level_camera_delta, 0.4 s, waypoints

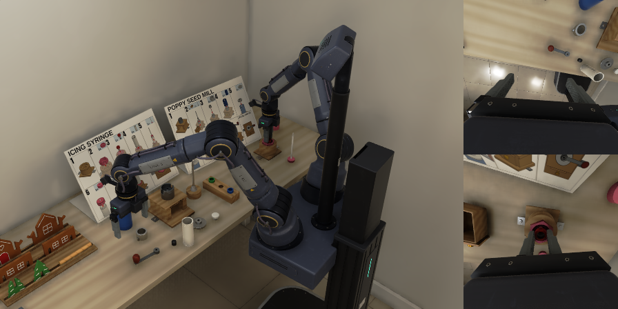R 166 1442 2088, 0 100 -1, 50 0 87, 25. L -314 1280 1365, 0 100 0, 60 0 80, 110. Base. Camera 2322, 0 59 81, 100 -1 0

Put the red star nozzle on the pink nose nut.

R500506500500500500512 L500500500500500500500 B500500500
